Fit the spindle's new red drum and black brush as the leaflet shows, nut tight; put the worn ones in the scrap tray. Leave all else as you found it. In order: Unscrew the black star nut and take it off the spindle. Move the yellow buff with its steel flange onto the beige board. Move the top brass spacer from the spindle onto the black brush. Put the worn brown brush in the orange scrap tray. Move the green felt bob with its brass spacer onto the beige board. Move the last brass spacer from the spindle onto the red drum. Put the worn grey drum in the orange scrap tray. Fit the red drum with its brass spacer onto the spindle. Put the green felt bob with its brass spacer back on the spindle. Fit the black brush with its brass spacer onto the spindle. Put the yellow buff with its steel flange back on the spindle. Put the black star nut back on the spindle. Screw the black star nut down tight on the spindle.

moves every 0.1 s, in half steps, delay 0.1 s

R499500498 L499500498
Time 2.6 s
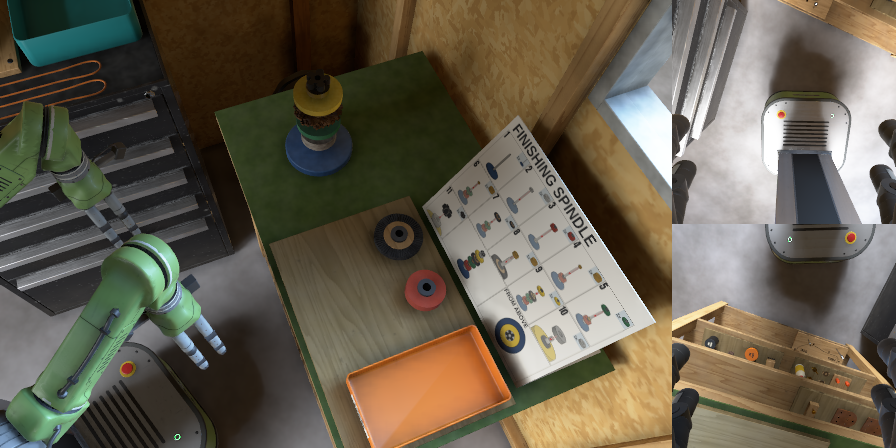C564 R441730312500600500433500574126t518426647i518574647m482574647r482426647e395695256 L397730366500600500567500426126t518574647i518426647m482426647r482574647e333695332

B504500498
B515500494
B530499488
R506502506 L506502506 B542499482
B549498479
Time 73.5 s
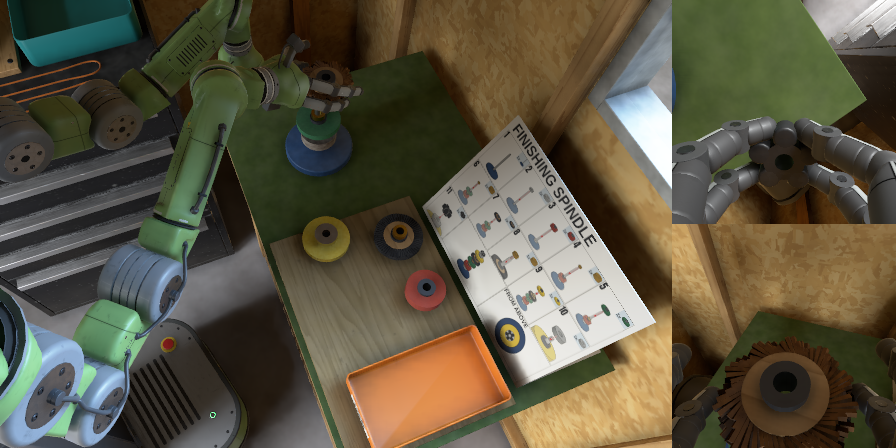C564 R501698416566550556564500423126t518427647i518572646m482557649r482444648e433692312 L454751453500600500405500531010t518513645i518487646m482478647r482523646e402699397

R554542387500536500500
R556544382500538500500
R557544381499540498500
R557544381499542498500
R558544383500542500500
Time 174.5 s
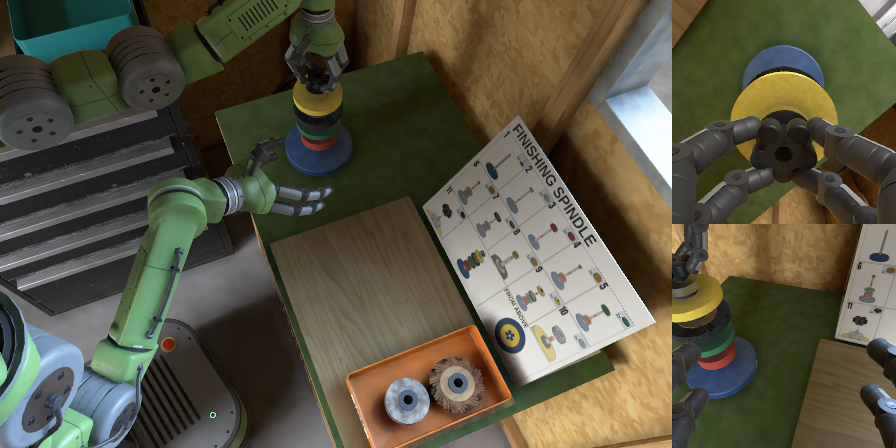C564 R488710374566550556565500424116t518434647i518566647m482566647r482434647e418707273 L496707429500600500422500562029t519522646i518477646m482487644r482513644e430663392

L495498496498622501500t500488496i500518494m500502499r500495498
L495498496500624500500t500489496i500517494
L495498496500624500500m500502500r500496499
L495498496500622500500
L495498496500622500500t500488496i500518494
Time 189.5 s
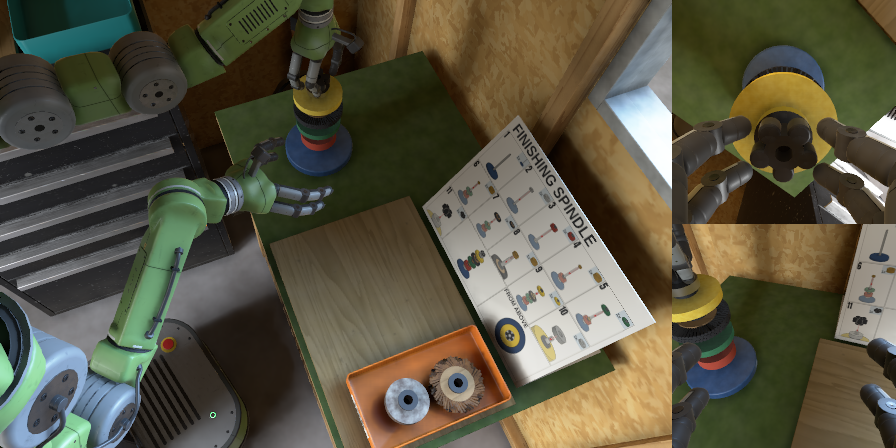C564 R488710374566550556565500424116t518434647i518566647m482566647r482434647e418707273 L495708429500600500451500413045t519530646i518469646m482469646r482530646e430666392

hold
Lt500495500i500505500m500505500r500495500
Lt500491500i500510500m500511500r500490500
Lt500497499i500506499m500505499r500495499
Lt500499500i500501500m500501500r500499500
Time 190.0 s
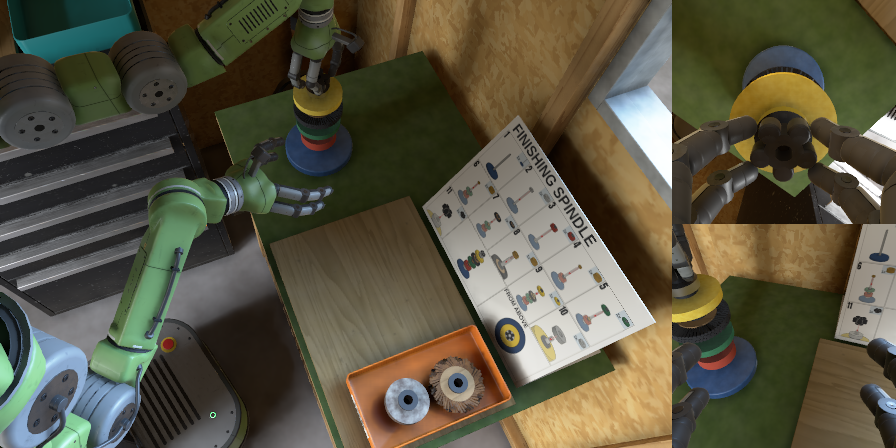C564 R488710374566550556565500424116t518434647i518566647m482566647r482434647e418707273 L495708429500600500451500413033t519524646i518475646m482476646r482523646e430666392

Lm500503500r500497500
Lt500495500i500507499m500507499r500494499
Lt500489497i500516495m500516495r500485495
Lt500484495i500524492m500521492r500479492
L496498497500526500500m500516494
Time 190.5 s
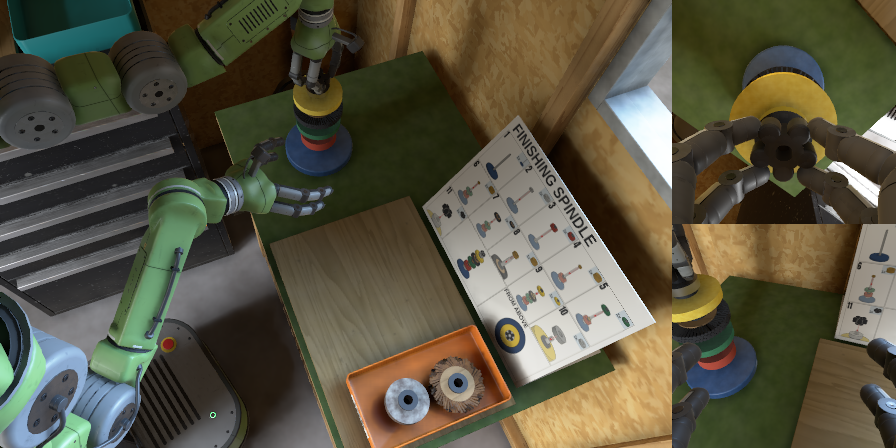C564 R488710374566550556565500424116t518434647i518566647m482566647r482434647e418707273 L495708429500600500451499413030t519523646i518477646m482487643r482513643e430666392

L496498497500572500500t500483494i500525491m500511497r500489497
L496498497500608500500m500510497
L496498497500620500500i500523492m500509497
L496498497500622500500t500486495i500522492m500508497r500491497
L496498497500624500500t500487496i500520493m500506498r500493498
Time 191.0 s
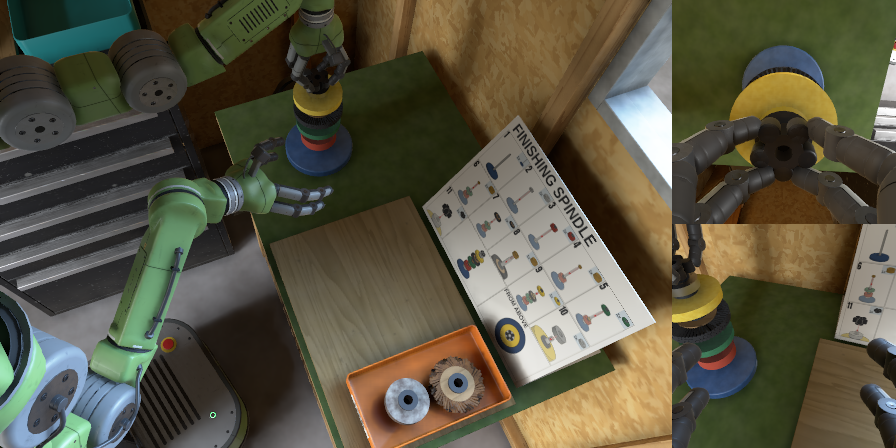C564 R488710374566550556565500424116t518434647i518566647m482566647r482434647e418707273 L495708429499600500402499480029t519522646i518477646m482487644r482513644e431665392

L496498497500624500500t500488496i500519493m500505498r500495498
L496498497500624500500t499489496i500518494m500504499r500496499
L497498495500622500500i500517494m500503499r500497499
L495500496498622501500t500490497i500516495m500502500
L495500496498622501500t500490497r500498499
